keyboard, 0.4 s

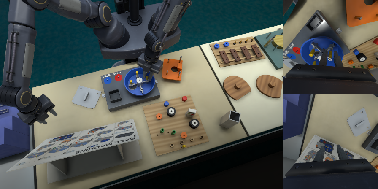R -394 730 226, 0 100 0, 71 0 71, 41. L 26 806 464, -11 97 -21, 88 0 -47, 20. Base. Camera 913, 0 91 41, 100 0 0

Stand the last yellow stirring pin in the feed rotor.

L> d1 r11 s1 z5
